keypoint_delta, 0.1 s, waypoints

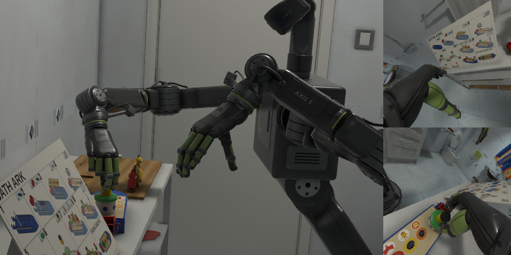R -189 489 1571, 0 100 -1, 42 -1 -91, 37, tips 15 21 124, 24 73 126, 6 73 125, -10 40 66, -21 39 59. L 54 346 1254, 1 100 0, 91 0 42, 96, tips 15 12 123, 21 -106 124, 4 -106 125, -13 -107 122, -28 -104 102. Base. Camera 613, 1 21 98, 100 -6 0

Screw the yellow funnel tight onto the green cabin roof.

R500500500503500495497500505t500503500i500497500m500497500r500500500l501500499 L500500500500500499500500499 B499500500
